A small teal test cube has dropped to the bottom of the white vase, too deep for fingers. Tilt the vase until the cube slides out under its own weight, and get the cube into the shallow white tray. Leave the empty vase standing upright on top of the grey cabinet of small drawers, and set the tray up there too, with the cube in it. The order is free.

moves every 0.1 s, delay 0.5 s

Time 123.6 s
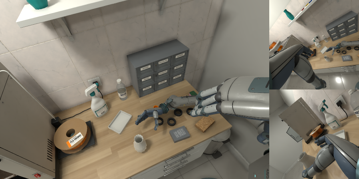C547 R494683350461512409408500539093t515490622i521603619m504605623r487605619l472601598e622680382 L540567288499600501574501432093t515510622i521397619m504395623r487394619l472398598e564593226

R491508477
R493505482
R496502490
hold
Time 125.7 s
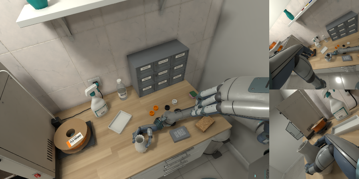C547 R484696330461512409408500539060t515506622i521579623m504585623r488588620l472586605e610686377 L540567288500600501574501432093t515510622i521397619m504395623r487394619l472398598e564593226

Rt499519497i500492499m500493499
Rm500492499
Ri499491499
Rt497517497
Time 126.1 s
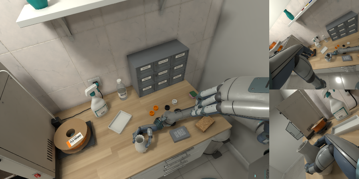C547 R484696330461512409408500539059t516507622i521580623m504583623r488583620l472582606e610686377 L540567288499600501574501432093t515510622i521397619m504395623r487394619l472398598e564593226

hold
R500499501
R498492504501500500500
R495484507503501500500
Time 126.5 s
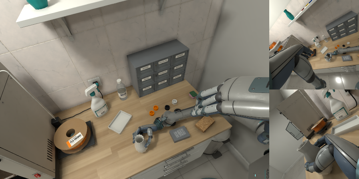C547 R484696330461512409408500539056t517510623i521579623m504583623r487584620l472581607e610687377 L540567288499600501574501432093t515510622i521397619m504395623r487394619l472398598e564593226

R493483512509501501500t496517497l501499500
R491487515515501502500
R488489519518502502500
R487491521518502502500
R486492523518502502500e492482499
R486494523518502502500
